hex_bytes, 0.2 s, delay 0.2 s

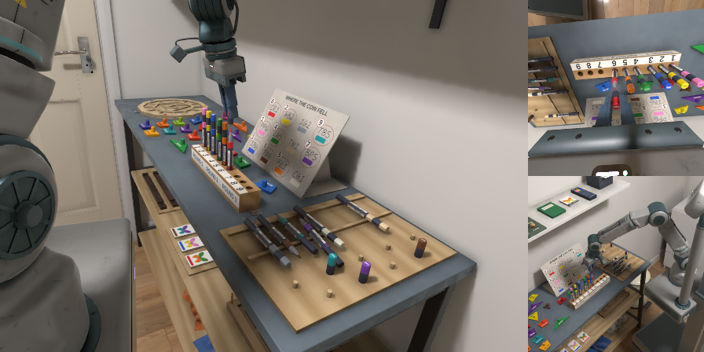R -61 200 745, 18 98 11, -50 0 87, 13. Base. Camera 391, 3 43 90, 100 -7 0

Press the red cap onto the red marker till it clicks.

8187FA87C800800800FFA800800800
